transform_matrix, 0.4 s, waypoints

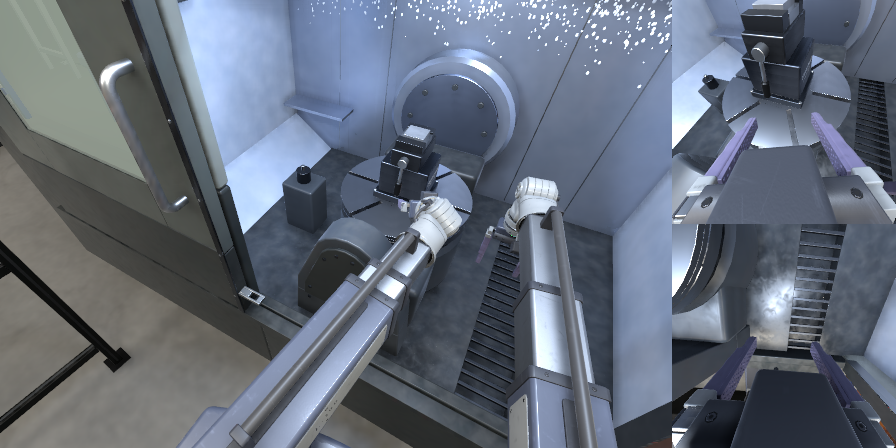R 707 -54 378, 0 0 -100, 0 -100 0, 80. L 715 179 478, 74 35 -58, 42 -91 -1, 80. Camera 31 40 1080, 61 34 -71, 49 -87 0
right matrix: 1.000 0.000 -0.001 0.707 0.000 -1.000 0.000 -0.054 -0.001 0.000 -1.000 0.378; gripper: 0.080
left matrix: 0.531 0.418 0.737 0.715 0.232 -0.908 0.348 0.179 0.815 -0.014 -0.580 0.478; gripper: 0.080

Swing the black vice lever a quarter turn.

right matrix: 1.000 0.000 -0.001 0.708 0.000 -1.000 0.000 -0.054 -0.001 0.000 -1.000 0.378
left matrix: 0.504 0.425 0.752 0.707 0.232 -0.905 0.356 0.170 0.832 -0.005 -0.555 0.484
